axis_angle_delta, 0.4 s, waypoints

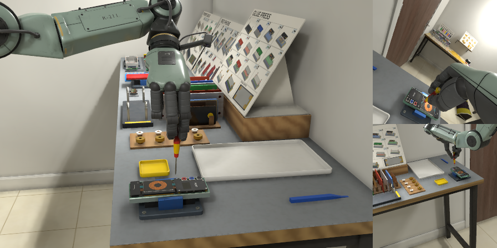R 595 -174 148, -6 -10 -99, -45 -89 12, 1, tips 21 44 149, 32 66 151, 8 63 150, -14 50 71. Base. Camera 245 -787 425, 49 80 -35, 85 -52 0

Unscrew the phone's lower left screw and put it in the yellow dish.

position: 0.0 0.0 -0.4; rotation: -0.49 -0.87 0.00 2.0; gripper: 0.0; thumb: 0.1 0.5 -0.1; index: -0.1 -0.5 -0.2; middle: 0.0 0.0 0.0; ring: 0.0 0.0 0.0
base: 0.0 0.0 0.0
